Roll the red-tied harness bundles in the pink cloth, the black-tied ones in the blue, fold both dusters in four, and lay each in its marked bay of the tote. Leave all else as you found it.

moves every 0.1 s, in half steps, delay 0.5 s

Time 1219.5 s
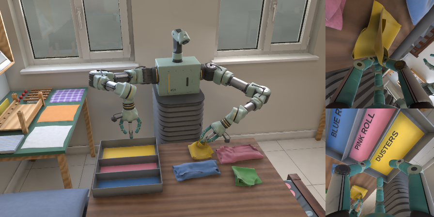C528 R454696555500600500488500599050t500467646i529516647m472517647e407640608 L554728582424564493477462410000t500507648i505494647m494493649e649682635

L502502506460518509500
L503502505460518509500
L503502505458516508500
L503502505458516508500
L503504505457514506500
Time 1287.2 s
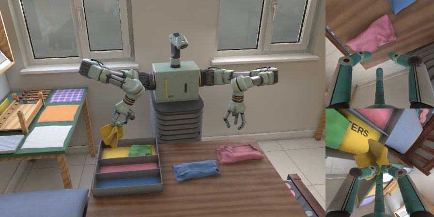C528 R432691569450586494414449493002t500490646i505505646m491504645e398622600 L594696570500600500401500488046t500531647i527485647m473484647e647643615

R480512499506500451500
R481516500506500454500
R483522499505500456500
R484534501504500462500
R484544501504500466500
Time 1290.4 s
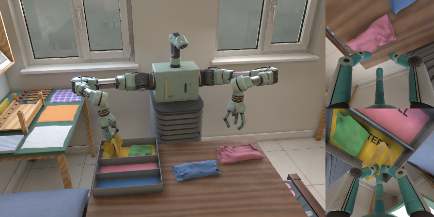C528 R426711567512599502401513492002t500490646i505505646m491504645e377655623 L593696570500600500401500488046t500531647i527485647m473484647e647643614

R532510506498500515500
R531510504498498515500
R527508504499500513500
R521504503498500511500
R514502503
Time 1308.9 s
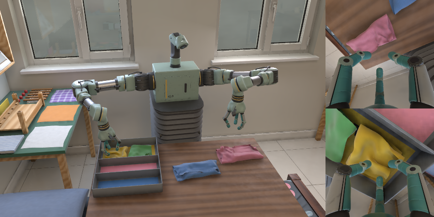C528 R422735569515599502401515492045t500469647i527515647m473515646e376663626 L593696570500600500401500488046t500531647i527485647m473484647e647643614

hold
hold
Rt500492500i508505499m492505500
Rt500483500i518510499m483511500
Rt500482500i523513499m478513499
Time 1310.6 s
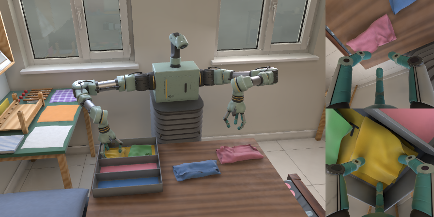C528 R423737569515599501401515492062t500463645i534520645m465520645e376663625 L593696570500600500401500488046t500531647i527485647m473484647e647643614

R507500500i510507500
hold
hold
Ri503502500
Ri501501500
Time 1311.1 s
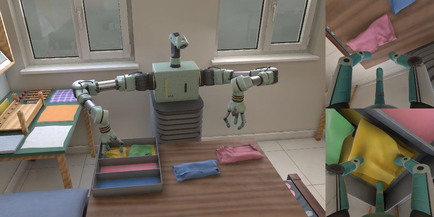C528 R424737569515599501401515492083t500450647i543525647m457525647e376663625 L594696570500600500401500488046t500531647i527485647m473484647e647643614

Ri500500501
Ri499499501
Ri498499501
R501496502
R501492502i497498500
R501482502i497498500
R501470502i496497500
R501456502
R504446502
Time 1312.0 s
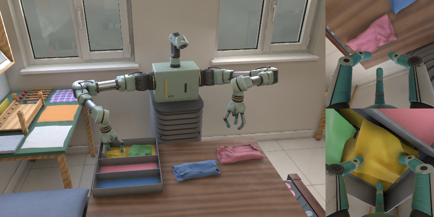C528 R424736569514599501401515492087t500450647i548528647m456525647e376663624 L593696570500600500401500488046t500531647i527485647m473484647e647643614

R509438503501500497500
R516428506
R529418508501500494500
R538410511500500493500
R541416509
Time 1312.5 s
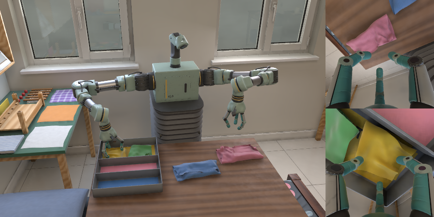C528 R425730569515599502401515492084t500450647i544525647m456525647e376662625 L593696570500600500401500488046t500531647i527485647m473484647e647643614

R537428510501500494500
R526452507e505482485 Le499502498
hold
hold
hold
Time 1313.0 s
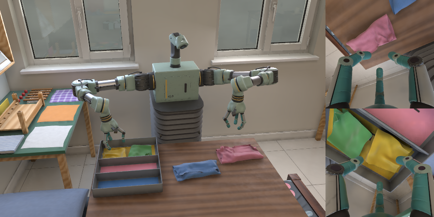C528 R430716570518598502402518492084t500450647i544525647m456525647e376660625 L593696570500600500401500488046t500531647i527485647m473484647e647643614

hold
hold
R514496500500506500500t500508500i493496500m507496500 L506498501500492500500i499500500
R532494501503514501500t500512500i490494500m510494500 L511498502501484502500
R555492500504528502500t500512500i490494500m510494500 L521500503502472503500
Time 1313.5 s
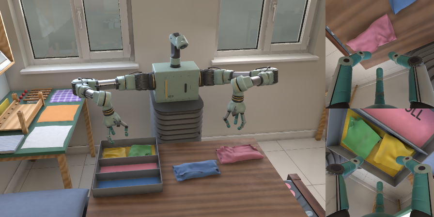C528 R433711570520598502402520492084t500450647i544525647m456525647e376658623 L593696570500600500401500488046t500531647i527485647m473484647e647643614

R574492500507538503500t500511500i490494500m510494500 L528500503502462503500
R585492500507544503500t500507498i492495498m508495498 L534502504502454503500
R593492500508546502500t500503500i497499500m502499500 L535502503502450503500
R593492500508548502500t500505499i494497499m505497499e537468424 L537502505503448505500
R593492500507550500500t500512497i486492495m513492496 L535504503503448505500
R592492498507550500500t500503499i496498499m504498499 L537504505503448505500
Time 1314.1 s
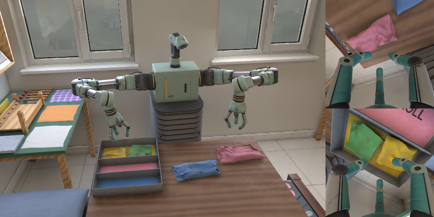C528 R439710570519598502402519503060t500463647i533519647m467519647e378656619 L596696570499600501403499477046t500531647i526485647m473484647e648644616

R592492498508550502500t500496501i504502501m497502501 L535504503502450503500
R590494499508550502500 L534504504502450503500
R590494499508550502500 L533506503504450502500
R587496499508550502500i502501501 L533506503505448504500
R586496497507550500500 L533508503503448505500
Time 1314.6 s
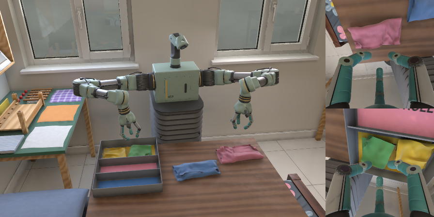C528 R458709570518598501409516538035t500473645i521512644m478513644e385651604 L603697570495600502418497442046t500531647i526485647m473484647e652647621

R584496498507550500500 L531508504503450505500
R584496498507550500500 L532508506502450503500
R583496499508548502500 L529508505502450503500
R582496498508548502500 L531508504502448503500
R582498498508550502500 L528508503503448505500
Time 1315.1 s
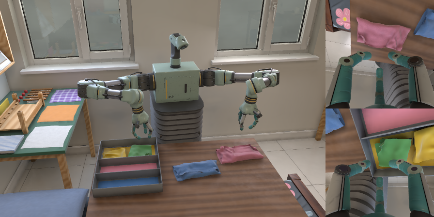C528 R474709569517599501424512564050t500467646i529516647m471517646e397647589 L609698570492600503440497420046t500531647i526485647m473484647e654650625

R582498498508550502500 L528510503503448505500
R579498497508550502500 L528508503503450505500
R577498498507548500500e580498454 L528508503502450503500
R574496497507548500500 L528510503504450502500
R574498497509550499500 L527510504505450504500
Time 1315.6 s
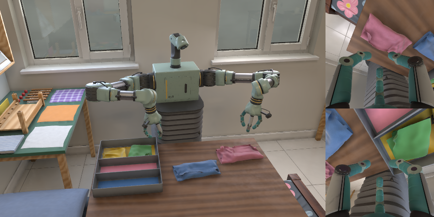C528 R492708568515599501452507587050t500467646i529516647m471517646e411646576 L615701571488599501474498404046t500531647i526485647m473484647e657653630

R574498497511550498500 L525510503508450505500
R573500496512550497500 L525510503510450508500
R571500495512550497500 L526510500512450507500
R569504496512548497500 L525512503513452509500
R569504496512548497500 L525514503513452509500
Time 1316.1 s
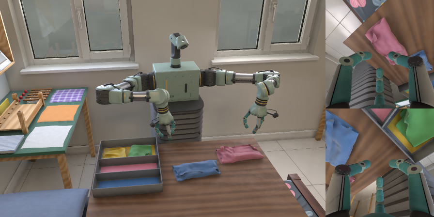C528 R507708568515599501483501598050t500467646i529516647m471517646e426646567 L621703571485599499507500400046t500531647i526485647m473484647e659656635

R569508496512548497500 L525514503514452510500
R569508496513550494500 L525516503515452509500
R567510497513550494500 L524516501515452509500
R566512496513550494500 L523518502514452507500
R566514496512548497500 L523520502513452509500
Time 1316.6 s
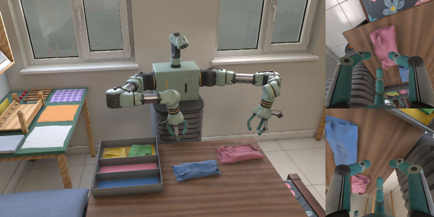C528 R521709567517598505516493599050t500467646i529516647m471517646e439649562 L626706571480598501539509408046t500531647i526485647m473484647e660658637

R565514494512548497500 L523520502513450509500
R564516497512548497500 L523522502513452509500
R563518498511550495500 L524520501513450509500
R562518496511550495500 L523522502514452507500
R562520496513550494500 L523522502515452509500
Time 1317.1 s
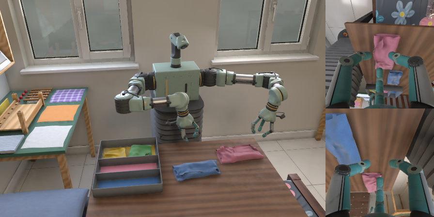C528 R535712565522597507546484587050t500467646i529516647m471517646e450655559 L631710571473596503565520427046t500531647i526485647m473484647e660660639

R561520494513550494500 L523524502515452509500
R559522496514548496500 L523524502514452510500
R558522494512550497500 L523526502513452509500
R559524496512548497500 L521526503513452509500
R559524496511550495500 L520526501513450509500
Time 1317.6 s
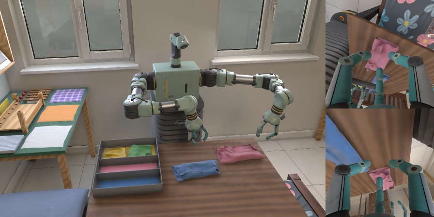C528 R547715564526596507572476565050t500467646i529516647m471517646e461661558 L636715571466594502583531454046t500531647i526485647m473484647e661663641

R556526495511548495500 L518526503513452509500
R552524495511548495500 L518526503513452509500
R544522498509540496500 L515522502512460507500
R534516497508532497500 L513518501509468506500
R522508500505520497500 L506510501505480504500
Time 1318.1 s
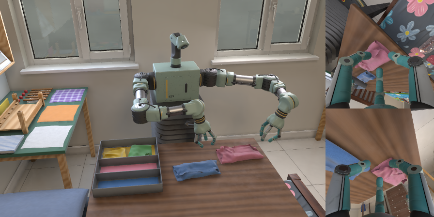C528 R558720563530595506587470540050t500467646i529516647m471517646e470669558 L640720572461592499591539483046t500531647i526485647m473484647e661665643

hold
R503498501
hold
hold
hold
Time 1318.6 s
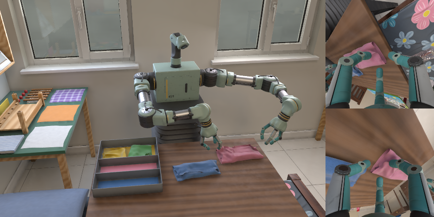C528 R567724562533594504593466513050t500467646i529516647m471517646e477675559 L643724571457590495589544510046t500531647i526485647m473484647e661667645

hold
R497498502
L497496502
L496496500
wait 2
R507502500499500506500t500497500i502501500m498501500 L482500495502500492500t500503500i504498500m497498500
R519506497499500513500 L466504488503500482500t500505500i505498500m496498500
R534512495497500521500t500498500 L445510478504500469500t500504500i504498500e492492462
R544516491497502528500 L433516474505500459500e487494447
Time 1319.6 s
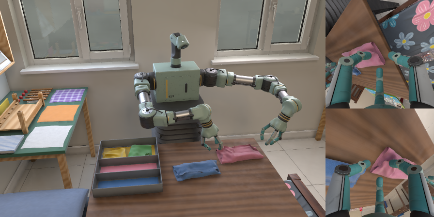C528 R568724562534594504593466512050t500467646i529516647m471517646e477675559 L643725571457590494589544511046t500531647i526485647m473484647e661667645

R542520492496500531500 L434522476504500455500
R536524493496502531500 L444524479504500455500
R527526497496500524500 L461526487503500465500
R519528500496500517500 L473526491502500477500
R513528501498500511500 L482526497501500487500
R508528502498500508500 L488528500500500493500
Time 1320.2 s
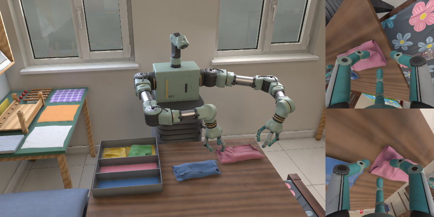C528 R573727561521598503597479512054t500464646i530517647m469518646e490671562 L635727567475597497596526512055t500535647i531483647m470482647e660667639

R504524502 L491524501501500494500
R501520502498500504500 L494520502500500496500
hold
hold
hold
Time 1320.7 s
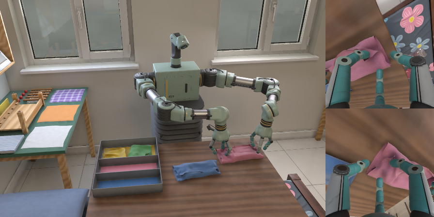C528 R577733560509600501599491512054t500464646i531517647m469518646e502670566 L630733565491600499599509512055t500535647i531482647m470482647e658668633

Ri501501500
Lm499499502
Rm501500501
Lm498499502
hold
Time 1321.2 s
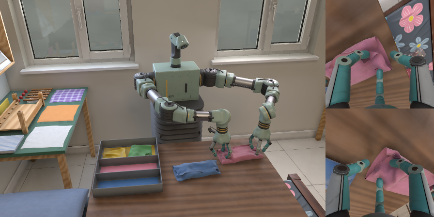C528 R578736560507600500599493512054t500464646i530517647m469518646e504671567 L629735565493600497599508512054t500535647i531483647m470483646e658669632

hold
Ri501502500
Lm498498503
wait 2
Ri500501500m500501499 Lm497498503
Lm497498502
hold
L499512506506500498500
L499510506t500496500i497502500m502501502
L499506506t500494500i495503500m504502501
R501498502 L500500504m504503500
Rm500499500 L500492504t500495500i495503500m505503500
R504498502i500500501 L499486506
L497482507m502500500
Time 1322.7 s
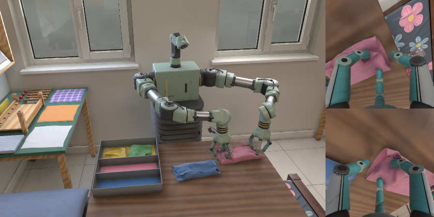C528 R578736560507600500599493512055t500464646i531518646m469518646e504671567 L629734565493600497599508512054t500535647i530483647m470483646e658669632

R502500503 L495482510t500494499i493504498m506503498
R502502503 L493484514t500499500i499500500m502501500
R502506503 L492490517
R502508503 L491500515
R501508502 L493510512i502499500
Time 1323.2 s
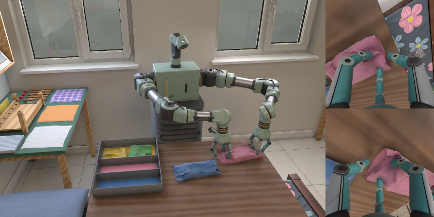C528 R578736560507600501599493512055t500464646i531518647m469518646e504671567 L629734565493600499599507512041t500528647i524486647m474485647e658668632

R501506502i500501499 L495516508t500501500
R501504502 L496516505
R499502503 L498512504
hold
hold
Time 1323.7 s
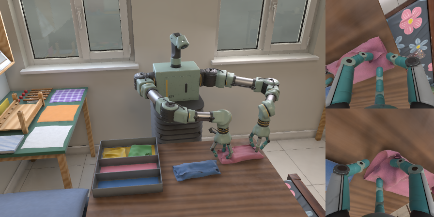C528 R579737560507600501599493512055t500464646i531517647m469517646e505672568 L628733568493600499599507512037t500526647i523487647m476486647e658668633

Rm500501501 Li501499501
Ri501502501
Li501498502
R498500501
Li502498502
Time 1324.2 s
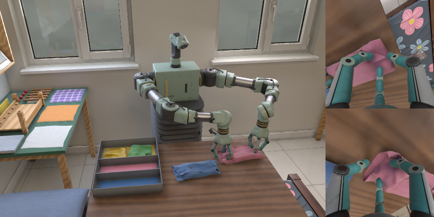C528 R579738560507600501599493513054t500464646i530517646m469517646e505672568 L628734568493600499599507512037t500527647i523487646m477487646e658668634

Ri501502501
Li503497502m499500501
Rm501500499
hold
Ri500503500 Lm498500501
hold
L497508502i504496502
R499502503 L497510502
L497512502
R500504500 L498514504
Ri501502500 Li503497501m497499501
R500502500 Lm496499502
L499512503m496498502
Lm495498502
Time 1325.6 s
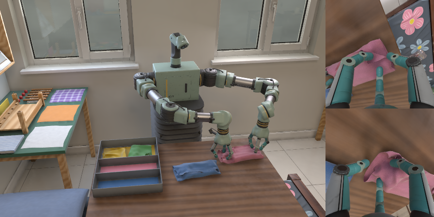C528 R579738560507600501599493513054t500464646i530518647m469518646e505673568 L628734568493600499599507512037t500527647i523487647m478487646e658668634

hold
hold
Ri500503501 Li504497502m494498503
hold
Lm494498503
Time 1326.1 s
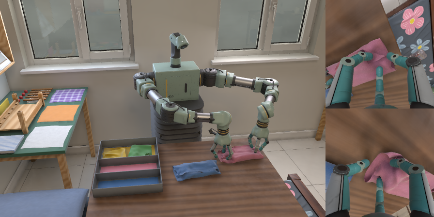C528 R579739560507600501599493513055t500464646i531517646m470518646e505673568 L628734568493600498599508512037t500527647i523486646m479487646e658669634

hold
Ri500504500
Lm494498503
hold
hold
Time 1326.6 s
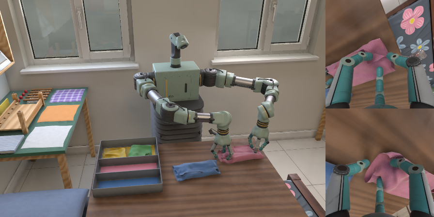C528 R579739560507600501599493513055t500464646i531517647m470518646e505673568 L628734568493600498599508512038t500527647i523486646m477487646e658669634

hold
Ri499504500
hold
hold
Li504497503
hold
Lm495499502
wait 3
Li505497502m498500501
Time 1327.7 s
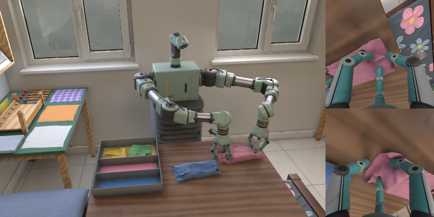C528 R579739560507600501599493513054t500464646i531518647m470518646e505673568 L628734568493600498599508512039t500527647i523487647m476486647e658668634

hold
Ri500504500
Li505496502m499500501
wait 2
Lm500500501
Ri500504501
Lm501500500
hold
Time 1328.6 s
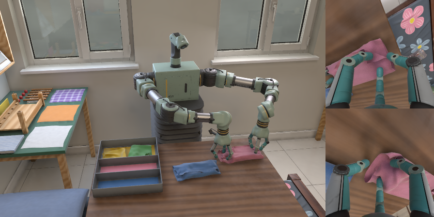C528 R579739560507600501599493513055t500464646i531518646m470518646e505673568 L628734568493600498599508512039t500527647i523487647m475486647e658668634

hold
Li505496502
Lm499501501
Li506495502
hold
hold
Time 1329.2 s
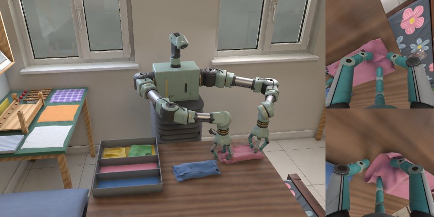C528 R579739560507600501599493513055t500464646i531518647m470518646e505673568 L628734568493600498599508512038t500527647i523487646m476486647e658669634

Ri500503500 Lm499501501
hold
hold
hold
hold
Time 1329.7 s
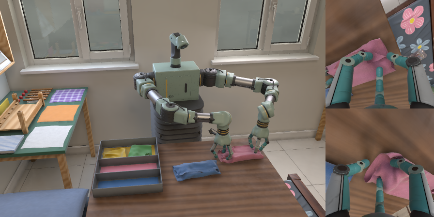C528 R579739560507600501599493513054t500464646i531518647m470518646e505673568 L628734568493600498599508512038t500527647i524487646m477487646e658669634

hold
Li505495503m498500501
L499510506t500506500i511492502m492497501
L499502506t500510500i516489502m487494501
Ri501504499 L500492504i517488502m487493501
R499498503 L499486503501500502500i515489502m488493501
L500482500499500506500i511492501m491495500
R498496501501502497500 L499484498498500511500m496497500
R497496502500500496500 L502488499498500515500i496503499m503501500
R497496502500500493500i500500501 L502494499497500518500i492506499m505502500
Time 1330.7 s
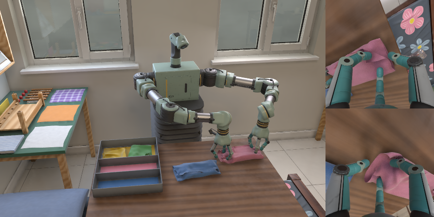C528 R579739560507600501599493513054t500464646i530517647m470518646e505673568 L628734568493600499599507512055t500535647i532482647m470483647e658668634

R495496503i500499501 L503498498499500520500i491507499m505503500
R494496502501500494500i499497500 L502498499497500521500
R496496500501500494500i499497500 L502500499497500521500
R496498500501500494500 L500500500497500521500
L500502500497500521500
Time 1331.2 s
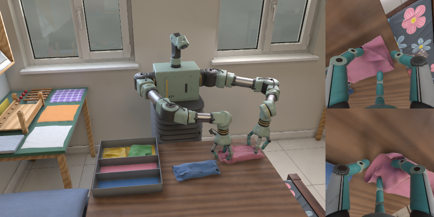C528 R579739560509600501599491513056t500464646i531521646m470518646e504673567 L628732568486599499598514512065t500537647i538477647m465480647e659668635

L500510500497500521500
L498514501497500518500
L498516501498500515500
L497512502498500511500
L498506501
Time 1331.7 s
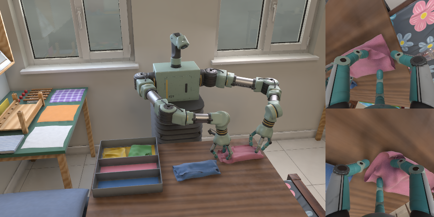C528 R579738560512599501598488513054t500465646i531518646m470518646e502674566 L628732567472596497595528512059t500537647i532481647m467482647e660669638

hold
hold
hold
Rt500499501
hold
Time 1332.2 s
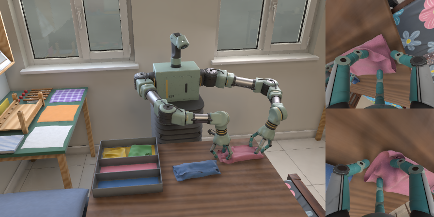C528 R579738560512599501598488513054t500465646i530518646m470518646e501674566 L628735567463593496592538511059t500537647i532481647m467482647e660671639

R498500501501500497500 L497498502499500503500
L498500501499500506500
R498500501500500496500 L498500501499500510500i499500500
R499500503500500496500 L498500501499500513500
R499500503500500493500 L498500501499500513500
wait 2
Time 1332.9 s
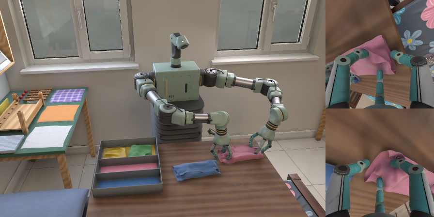C528 R579738560512599502598487513054t500465647i530518646m470518646e501674566 L628735567461592495591539511059t500537647i532481647m467482647e660671639

L497500502499500503500
hold
hold
R501502502t500502500i499499500 L497500502500500507500t500500501i498501500m502501500
Rt500506499i496497500m503498500 L494500502499500513500t500496501i496503500m505503500
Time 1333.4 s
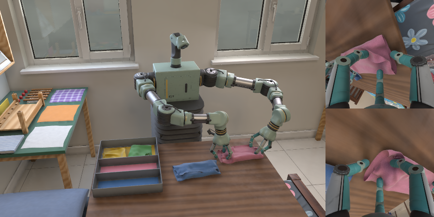C528 R579738560515599502598485513055t500464647i530518646m470518646e500675566 L628736567455589494588545511058t500536646i532481647m467482647e660672640

R504502502501500497500 L494502502497500518500t500496500i496503500
R504502502t500505500m503498501 L494502502497500518500t500496500i496503500m505502500
Rt500501500i497499500m502499500 L496500500497500514500t500495499i494504498m507503498
Rt500507498i490494497m510494497 Lt500491498i488507496m512507496
Rt500513496i483490493m517490493 Lt500489496i486508494m514508494
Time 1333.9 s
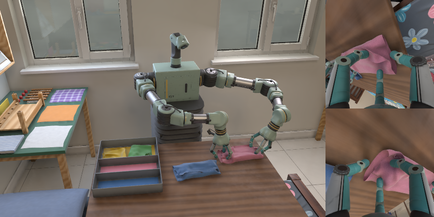C528 R579738560515599502598485512050t500467646i529516646m471517646e500675566 L628736567452587494587549511052t500533647i529483647m470483647e660672640

Lt500493498i491505497m508505497
Rt500495502i507505503m494504503 Lt500498500i498502500m502501500
Ri513508505 Lt500502502i503499503m497499503
Rt500490503m487508505 Lm497498503
Rm495503501 Li503498502m497499502
